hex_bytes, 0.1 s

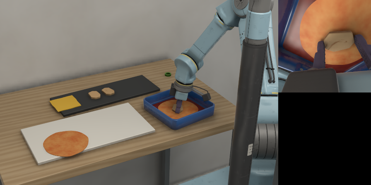R 137 861 1480, -17 99 2, 13 0 99, 55. Camera 888, 0 47 88, 100 1 0

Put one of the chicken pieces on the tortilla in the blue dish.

8008008008008008002B4
